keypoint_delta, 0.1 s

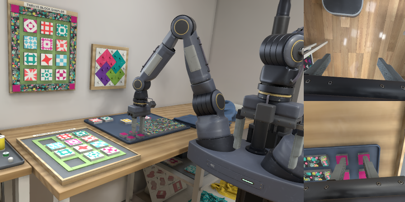R -35 365 1099, 0 100 -1, -68 -1 -73, 39. L 268 192 499, 0 100 0, 70 0 -71, 110. Base. Camera 421, 2 19 98, 100 -9 0

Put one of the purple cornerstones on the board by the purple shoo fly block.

R513510527500499502500500502 L500500500500500500500500500 B500500500
